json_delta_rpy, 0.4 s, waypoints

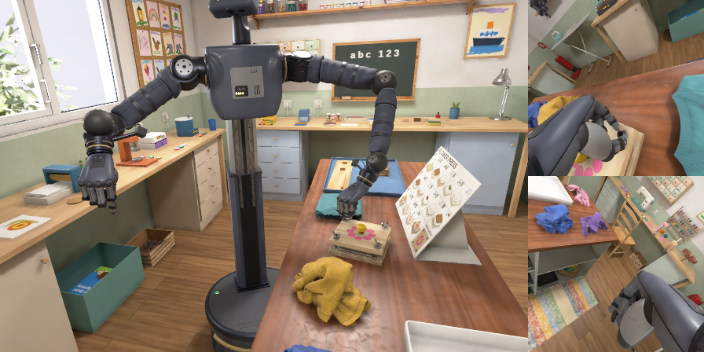R 578 -445 293, 0 -1 -100, 100 0 0, 0, tips 21 44 80, 17 48 125, 6 43 74, -10 40 66, -22 39 60. L 409 282 72, 1 0 -100, -12 99 0, 4, tips 17 -33 124, 16 -60 124, 6 -44 68, -9 -41 60, -21 -40 54. Base. Camera 1393 -238 629, -92 20 -34, 23 97 -5

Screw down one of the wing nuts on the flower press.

{"right": {"position": {"x": -0.6, "y": -0.8, "z": 0.4}, "rotation": {"roll": 0.3, "pitch": -0.2, "yaw": 0.8}, "thumb": {"thumb_x": -0.1, "thumb_y": -0.1, "thumb_z": -0.1}, "index": {"index_x": -0.2, "index_y": -0.2, "index_z": 0.2}, "middle": {"middle_x": -0.1, "middle_y": 0.4, "middle_z": -0.4}, "ring": {"ring_x": -0.2, "ring_y": -0.6, "ring_z": 0.7}, "little": {"little_x": 0.1, "little_y": 0.0, "little_z": -0.1}}, "left": {"position": {"x": -1.6, "y": 0.7, "z": 1.4}, "rotation": {"roll": -0.5, "pitch": 0.5, "yaw": -51.8}, "grip": 0.02, "thumb": {"thumb_x": -1.1, "thumb_y": -1.0, "thumb_z": 0.1}, "index": {"index_x": 0.0, "index_y": 1.5, "index_z": -0.6}, "middle": {"middle_x": 0.0, "middle_y": 0.0, "middle_z": 2.0}, "ring": {"ring_x": -0.1, "ring_y": -0.4, "ring_z": -0.2}, "little": {"little_x": 0.0, "little_y": 0.1, "little_z": 1.1}}, "base": {"forward": 0.0, "left": 0.1, "turn_left": -0.1}}
